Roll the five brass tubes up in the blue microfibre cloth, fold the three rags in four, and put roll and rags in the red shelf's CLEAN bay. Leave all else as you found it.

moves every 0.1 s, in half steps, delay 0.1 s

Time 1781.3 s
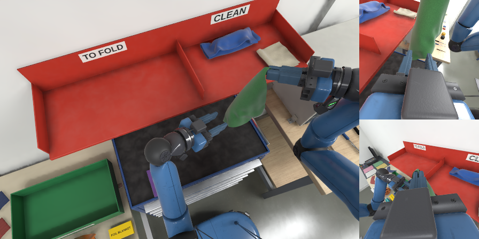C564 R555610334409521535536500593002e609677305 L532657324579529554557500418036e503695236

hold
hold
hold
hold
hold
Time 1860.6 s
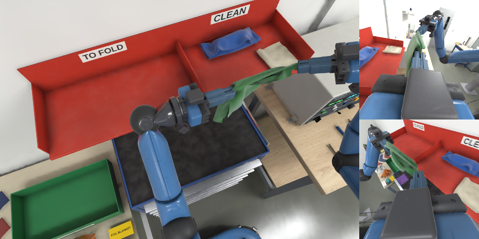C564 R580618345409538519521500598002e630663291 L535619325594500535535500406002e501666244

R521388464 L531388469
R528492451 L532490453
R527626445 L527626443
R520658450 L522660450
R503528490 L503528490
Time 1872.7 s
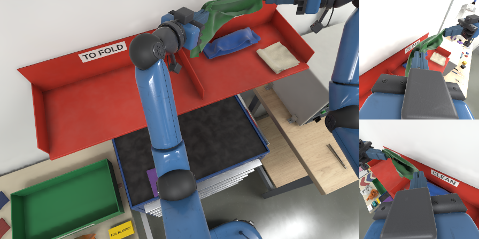C564 R561600393410528535536500593002e616638314 L517601375556525579581500442002e499638269

hold
hold
hold
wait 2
R506500503 L506500503
R515500509 L515500509
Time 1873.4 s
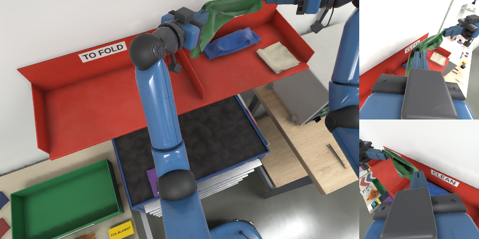C564 R561600393410528535536500593002e616638314 L517601375556525579581500442002e499638269

R521500514 L521502512
R528502518500502500500 L526502516
R528506520 L528504518
R526506518 L526506518
R519512512 L515514513
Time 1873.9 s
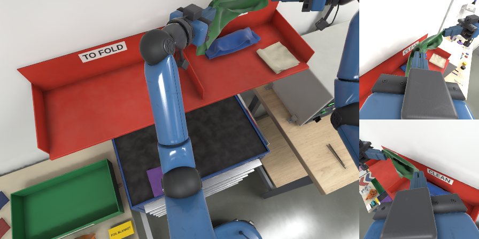C564 R566601397411528535537500593002e619635314 L523602379556525579581500442002e502636271

R510520505500500498500 L509520505
R504528500498500496500 L504528500498500502500
R500532496498502496500 L500532496496500502500
R499532492500502496500 L499530490496500502500
R501530488500500496500 L501528486496500502500
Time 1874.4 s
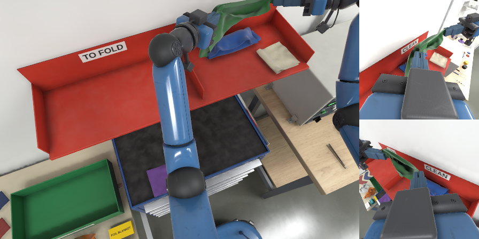C564 R569608399411530535537500593002e621638314 L526608381556526579581500442002e504639270

R502526482 L502526482
R502526478498500498500 L502524478498500502500
R502526478498500496500 L500526476
R500524476 L500524478496500502500
R498526476500498498500 L500524478
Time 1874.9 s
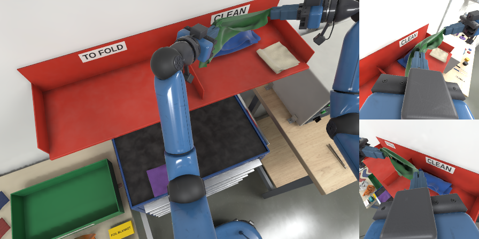C564 R570616394412533535537500593002e620646311 L526616376555529578582500442002e505647267

R500524478498500496500 L500524476496500502500
R502524476 L500524476496500502500
R502524476500500498500 L502522476494500503500
R502524476500498498500 L502522476494500505500
R502522476 L502520476496500504500
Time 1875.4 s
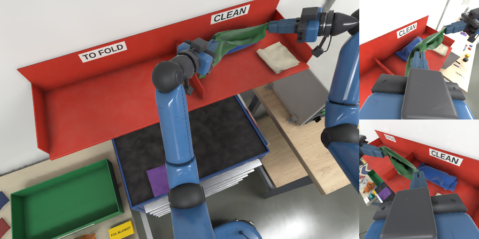C564 R570623388413536535537500593002e620655307 L526623369554534577582500442002e505654264

R500520480498500498500 L500518480496500502500
R501514486 L501512486
R499506492500500498500 L499506492
L500502498
hold
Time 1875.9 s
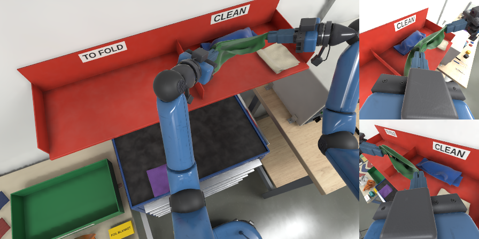C564 R570628383414537534537500593002e620660304 L526627365554537576582500442002e506659262

hold
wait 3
L502498498
hold
hold
hold
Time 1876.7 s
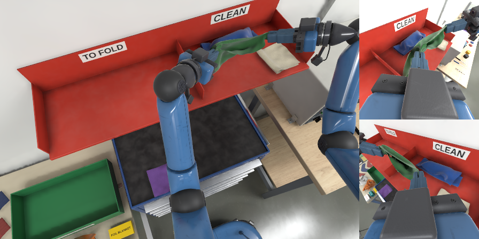C564 R570627383414537534537500593002e620659304 L526627365554537576582500442002e506658262

R501506494 L501504494498498500500
R503514488 L501512488498498502500
R504520482500500498500 L502518482498496502500
R506522477498500496500 L504522478498496502500
R506524475 L506524475498496502500
